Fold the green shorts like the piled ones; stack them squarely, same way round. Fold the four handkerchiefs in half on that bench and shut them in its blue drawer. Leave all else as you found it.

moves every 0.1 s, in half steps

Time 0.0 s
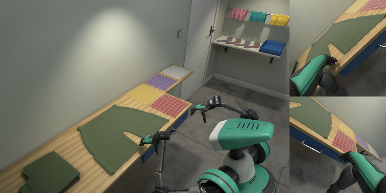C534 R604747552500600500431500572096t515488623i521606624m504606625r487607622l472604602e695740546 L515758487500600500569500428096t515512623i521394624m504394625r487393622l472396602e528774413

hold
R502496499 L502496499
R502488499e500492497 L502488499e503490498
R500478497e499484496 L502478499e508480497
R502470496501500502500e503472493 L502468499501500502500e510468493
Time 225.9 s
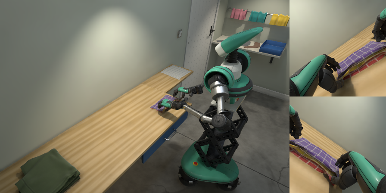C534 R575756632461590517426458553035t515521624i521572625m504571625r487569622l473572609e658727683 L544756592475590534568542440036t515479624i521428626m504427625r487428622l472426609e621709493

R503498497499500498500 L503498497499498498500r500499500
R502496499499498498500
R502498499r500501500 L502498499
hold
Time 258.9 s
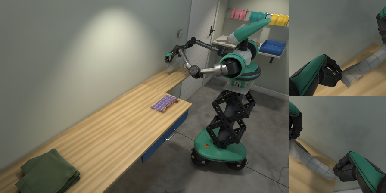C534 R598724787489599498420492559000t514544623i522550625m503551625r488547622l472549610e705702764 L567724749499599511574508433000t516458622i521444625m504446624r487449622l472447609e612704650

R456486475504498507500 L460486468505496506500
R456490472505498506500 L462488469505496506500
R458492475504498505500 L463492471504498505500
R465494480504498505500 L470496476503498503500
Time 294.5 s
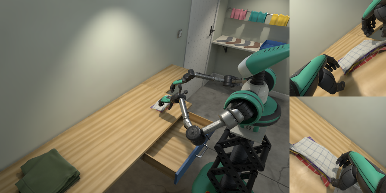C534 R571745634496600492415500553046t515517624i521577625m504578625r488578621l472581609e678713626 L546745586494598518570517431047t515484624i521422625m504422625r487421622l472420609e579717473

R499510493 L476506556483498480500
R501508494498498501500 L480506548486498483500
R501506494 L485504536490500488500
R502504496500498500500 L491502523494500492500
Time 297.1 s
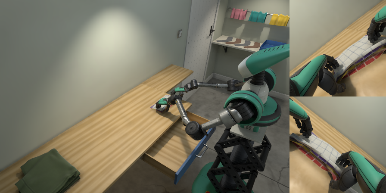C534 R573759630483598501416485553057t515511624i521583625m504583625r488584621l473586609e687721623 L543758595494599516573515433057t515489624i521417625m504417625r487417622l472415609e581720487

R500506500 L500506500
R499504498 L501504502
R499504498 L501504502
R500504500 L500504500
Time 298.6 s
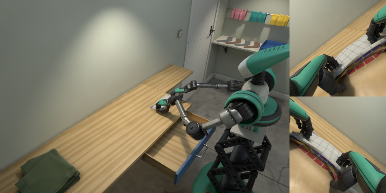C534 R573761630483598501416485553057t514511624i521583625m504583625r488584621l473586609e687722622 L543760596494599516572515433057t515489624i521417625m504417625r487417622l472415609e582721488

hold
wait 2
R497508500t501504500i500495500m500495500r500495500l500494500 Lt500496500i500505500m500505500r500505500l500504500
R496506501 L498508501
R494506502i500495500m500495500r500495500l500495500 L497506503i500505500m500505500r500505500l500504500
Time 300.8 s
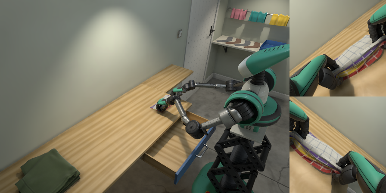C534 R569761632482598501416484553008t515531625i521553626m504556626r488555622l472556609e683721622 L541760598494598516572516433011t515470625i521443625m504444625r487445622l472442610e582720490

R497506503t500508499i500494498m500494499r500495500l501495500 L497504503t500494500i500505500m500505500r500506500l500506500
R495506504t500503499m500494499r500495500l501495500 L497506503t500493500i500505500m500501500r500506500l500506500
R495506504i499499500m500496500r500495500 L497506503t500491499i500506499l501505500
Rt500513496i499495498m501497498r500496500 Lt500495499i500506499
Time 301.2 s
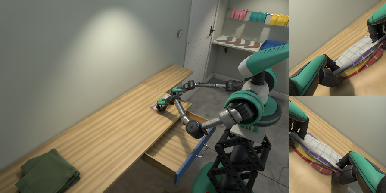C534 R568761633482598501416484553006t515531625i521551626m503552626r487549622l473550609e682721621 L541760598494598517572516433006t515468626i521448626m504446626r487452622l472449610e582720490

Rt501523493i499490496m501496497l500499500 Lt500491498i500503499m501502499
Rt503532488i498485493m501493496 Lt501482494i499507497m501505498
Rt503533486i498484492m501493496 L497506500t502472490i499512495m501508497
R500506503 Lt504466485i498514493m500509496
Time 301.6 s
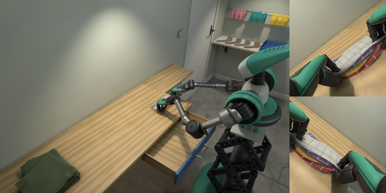C534 R568761633482598501416484553002t516534625i519552626m504551625r487548622l473549609e682721621 L541760598494598517572516433002t515466626i521452625m504448625r487453622l473451610e582720490

Lt504465485m500509496
Ri499482493
Li495512494
hold
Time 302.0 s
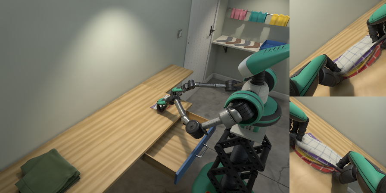C534 R568761633482598501416484553002t516535625i521552626m505552625r487548622l473549609e682721621 L541760598494598517573516433000t516466626i525453625m504449625r487453622l473451610e582720490

Ri498482492m500492496 Li496513494
Rt502532486 Li500515493
Ri498483492
hold
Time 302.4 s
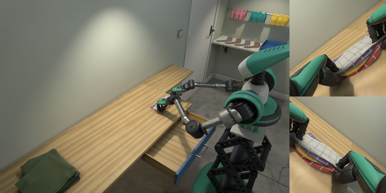C534 R568761633482598501416484553002t516535625i522552626m504552625r487548622l473549609e682721621 L541760598494598517572515433000t514465625i518449626m503449624r487453622l473451610e582720490

hold
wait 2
R500504503 L497502500
R500500503 L497498500
R500494503 L497492500
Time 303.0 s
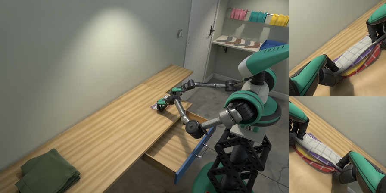C534 R568761633482598501416484553002t516535625i520552626m504552625r487548622l473549609e682721621 L541760598494598516572515433000t514464625i518449626m503449624r487453622l473451610e582720490

R501488502 L497486500
R501482502 L497482500
R500478500 L500478500
R500480500 L500478500
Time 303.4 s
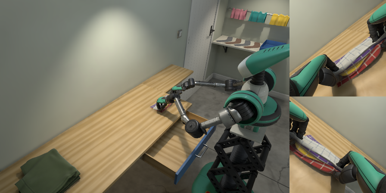C534 R568757633483598501416485553001t516536625i520553626m504552625r487549623l473549609e682720622 L541757598494598516573515433000t514464625i518448626m503449625r487453622l473451610e581719490

R500482500 L500482500
R500486500 L500486500
R500488500 L500490500i501518492
L500494500
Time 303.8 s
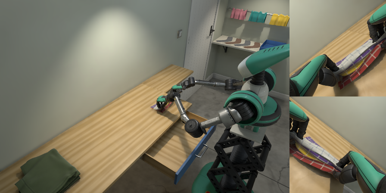C534 R568755633483598501416485553001t516536625i520553626m504552625r487549623l473549609e682719623 L541754598494599516573515433000t514464625i519448626m503449625r487453622l473451610e581718490

hold
hold
hold
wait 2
L502502499503500503500
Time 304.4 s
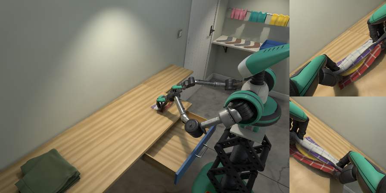C534 R568754633483598501416485553001t516536625i520553626m504552625r487549623l473549609e682719623 L541754598494598516573516433000t515464625i521449626m503449625r487453622l473451610e580718490

L503504497504500505500
L505508496505500506500
L503510495505500509500
L503514495506498511500
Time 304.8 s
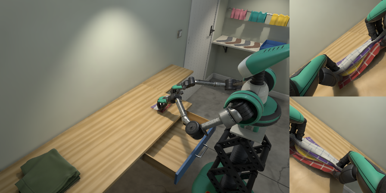C534 R568754633483598501416485553001t516536625i520553626m504552625r487549623l473549609e682719623 L541755598489597520572522434000t515464625i521449626m503449625r487453622l473451610e582720488

L505512496509498511500
L506514495509500511500
L505512496508500509500
L503510497506500508500
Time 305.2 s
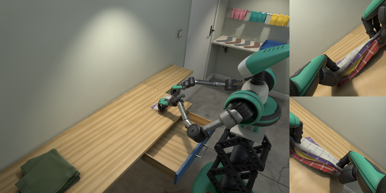C534 R568754633483598501416485553001t516536625i520553626m504552625r487548623l473549609e682719623 L542758597482595525570531436000t515464625i521449626m503449625r487453622l473451610e584723485

L503506497504500505500
hold
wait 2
L497500500t503471488i498514494m501506497r500498500l499498500
L496500501t502488495i500500499m501495500r499489501l498489501
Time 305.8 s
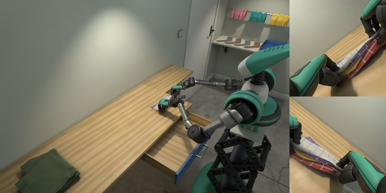C534 R567754633483598501416485553001t516536625i520553626m504552625r487548623l473549609e682719623 L542758597481594527570532436000t515463625i520448626m504449625r487452622l473451610e584724484

L494498502t501508499i501486500m500484500r499477502l499482501
L495498504t500517499i502482500m500480500r499479500l500480500
L495498504t499521500i501481499m500484500r501486499l501488499
L495498504t499512500i500490499r501494498l501493499
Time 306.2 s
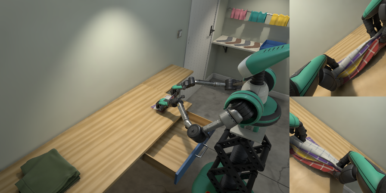C534 R568754633483598501416485553001t516536625i520553626m504552625r487548623l473549609e682719623 L541758598481594526570532436031t515476624i521430626m504429625r486430622l472430610e584724485

L495496504t500503500i500497499m500498500l501495499
L495496504
L497498503
L497498503
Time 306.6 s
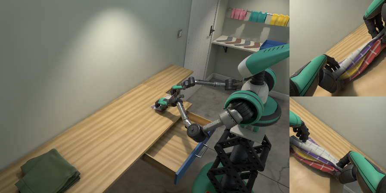C534 R568754633483598501416485553001t516536625i520553626m504552625r487548623l473549609e682719623 L540758598481594526570532436037t515479624i521427625m504427625r487427621l473425609e584723486

L495498504
L495498504
L495500504495500497500
L497502503491500492500
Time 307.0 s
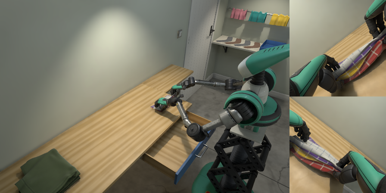C534 R568754633483598501416485553001t516536625i520553626m504552625r487548623l473549609e682719623 L539758599481595526570532436037t515479624i521427625m504427625r487427621l473425609e584723487

L497504503487500487500
L498506504487500485500
L497504505486502483500
L497506503484502484500
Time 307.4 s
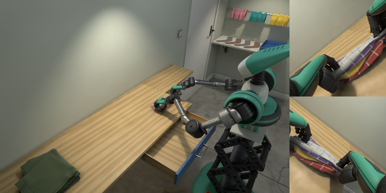C534 R568754633483598501416485553001t516536625i520553626m504552625r487548623l473549609e682719623 L538759599492598516572517433037t515479624i521427625m504427625r487427621l473425609e582720492

L497506503486500486500
L498506501487500487500
L498502501491500489500
L498500501494502492500
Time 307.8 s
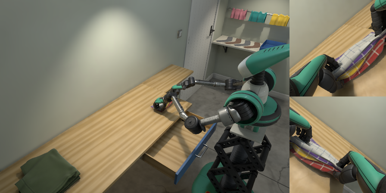C534 R568754633483598501416485553001t516536625i520553626m504552625r487548623l473549609e682719623 L538760600501600507573504432037t515479624i521427625m504427625r487427621l473425609e581717497

L500502500
Lm500500501
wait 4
L500504500
L500506500m501500500
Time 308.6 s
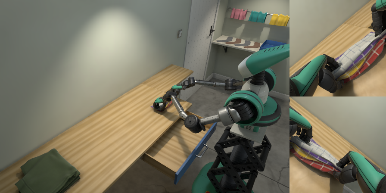C534 R568754633483598501416485553001t516536625i520553626m504552625r487548623l473549609e682719623 L538760600502600506572503431037t515479624i521427625m504427625r487427621l473425609e581716498

hold
L502506499
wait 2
Lm500499501
L501506502
hold
Lm499499501
L502506499
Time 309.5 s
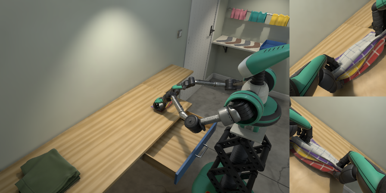C534 R568754633483598501416485553001t516536625i520553626m504552625r487548623l473549609e682719623 L538760600502600506572503431037t515479624i521427625m504428625r487427621l473425609e581716498

L502508499500500500500
L500508500501498502500m500499502
L500508500501498502500
L500510500504500502500
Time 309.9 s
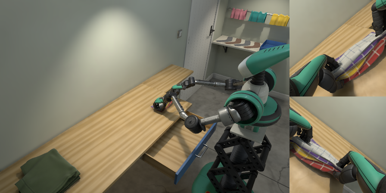C534 R568754633483598501416485553001t516536625i520553626m504552625r487548623l473549609e682719623 L538760600500600508573505432036t515479624i521427625m504429625r487427621l473425609e581717498

Lm500498501
Lm501497501
Lt500499501
Lm501496502
L502510499m500496502
hold
Lm500496502
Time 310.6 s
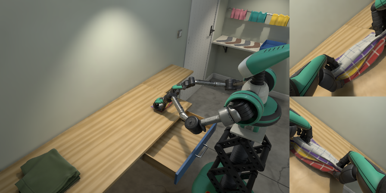C534 R568754633483598501416485553001t516536625i520553626m504552625r487548623l473549609e682719623 L538761600499600509573507432036t515479625i521427625m504428625r487427621l473425609e581717497

Lm500496502
Lm500495502
L500512500t500493499i500504500m500504500r500505500l500505500
Lm500505500
L500510500i500504500l500505500
L500510500t500495499i500504500m500499500r500504500l500505500
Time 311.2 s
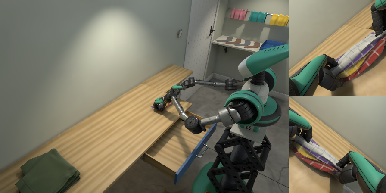C534 R568754633483598501416485553001t516536625i520553626m504552625r487548623l473549609e682719623 L538761600499600509572507431028t515475624i521431625m504431625r487432621l473430609e581717497

Lt500495500i500504500r500504500l500505500
Li500504500r500504500l500505500
Lt500496500i500504500m500498501r500504500l500505500
Lt500494500i500504500r500504500l500505500
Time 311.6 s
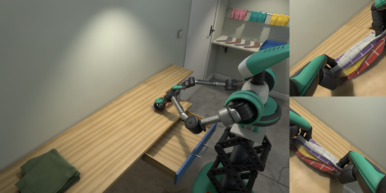C534 R568754633483598501416485553001t516536625i520553626m504552625r487548623l473549609e682719623 L538761600500600509573506431024t515472625i521436625m504430624r487437621l473437609e581717497

Li500504500r500504500l500505500
Lt500494499i500504500m500498501r500505500l500505500
Lt500493499i500504500r500505500l500505500
Lt500493499i500505500r500505500l500505500
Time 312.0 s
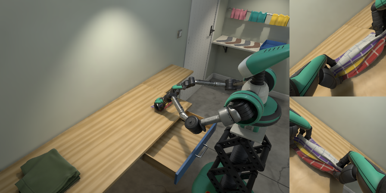C534 R568754633483598501416485553001t516536625i520553626m504552625r487548623l473549609e682719623 L538761600500600509573506431018t515468625i521440626m504430624r487443621l473443609e581717497

Li500505500r500505500l500505500
Lt500494500i500506500r500505500l500505500
Lt500496499i500507499r500505500l500505500
Lt500498499i500508499r500505500l500504500
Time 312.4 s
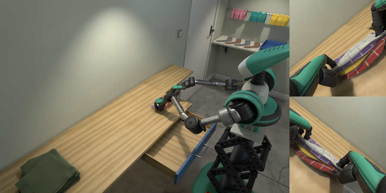C534 R568754633483598501416485553001t516536625i520553626m504552625r487548623l473549609e682719623 L538761600500600509573507431015t515467625i521443627m504429624r487448622l472449609e581717497

Lt500495499i500505499r500498500l500499500
Lt501488497i499507497m500501500r501493500l500491500
Lt500495500i500504499m500501501r500501500l500495500
Lt500498499i500503499m500503501r500505500l500504500
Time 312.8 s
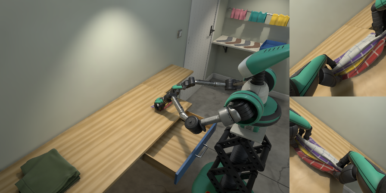C534 R568754633483598501416485553001t516536625i520553626m504552625r487548623l473549609e682719623 L538761600500600509573507431011t515465625i521446626m504431625r487448622l472444609e581717497

Li500502499m500503501r500505500l500505500
Lm500504500r501504500l501505500
Lm500504500
Li500501500m500504501
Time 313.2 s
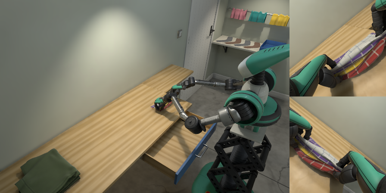C534 R568754633483598501416485553001t516536625i520553626m504552625r487548623l473549609e682719623 L538761600499600509572507431011t515466625i521447625m504434625r488453622l473450610e581717497

Lt500498500m500504501
Lt501493498i500503499m500501500r500492500l499495500
Lt502482494i499509496m500503498r500493500l500493500
Lt500493500i500506499m500501500r500501500l500501500
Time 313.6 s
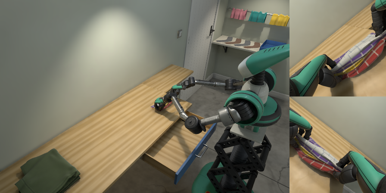C534 R568754633483598501416485553001t516536625i520553626m504552625r487548623l473549609e682719623 L538761600500600509572507431007t515463624i521447625m504435624r488447622l473446610e581717497

Lt500497500i500502500m500500501r500499500l500501500
Lt501486495i499508497m500503500l500499500
Lt500496499i499503499m500501500r500503500l500502500
Lt500497499m500504500l500503500
